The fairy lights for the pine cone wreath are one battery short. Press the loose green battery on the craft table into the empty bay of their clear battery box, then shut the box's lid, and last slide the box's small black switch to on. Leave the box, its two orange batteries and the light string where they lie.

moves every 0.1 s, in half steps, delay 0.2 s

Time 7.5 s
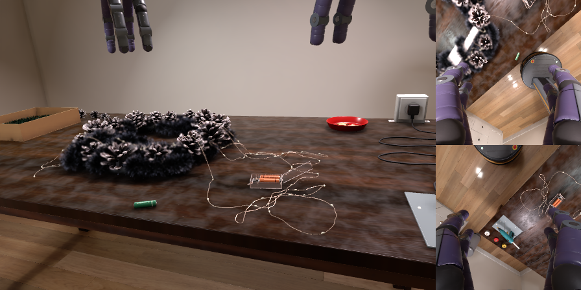C518 R552500355500600500458500591151t522413676i522587676m478587676r478413676e545451248 L454499422500600500542500409151t522588676i522412676m478412676r478588676e357431379

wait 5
R500500500
hold
hold
hold
L500500498500498500500t500499500i500501500m500501500r500499500
L501500494500486500500t500491500i500509500m500509500r500491500
L504504491500472500500t500488500i500512500m500512500r500488500
L505510487500456500500t500489500i500511500m500511500r500489500e502498500
L505516485500444502500t500492500i500511500m500511500r500489500e500508508
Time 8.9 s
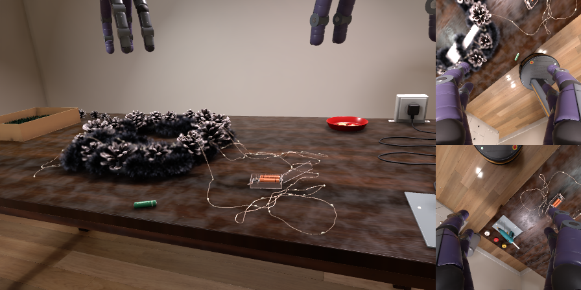C518 R552500355500600500458500591151t522413676i522587676m478587676r478413676e545451248 L454499422500600500549500413146t522582676i522418676m478418676r478582676e357431379

L505522485498436502500t500495500i500511500m500511500r500489500
L507528487498432500500t500495500i500511500m500511500r500489500
L507532487500430500500t500494500i500511500m500511500r500489500e502500502
L505536485500428500500t500493500i500511500m500511500r500489500e501506506
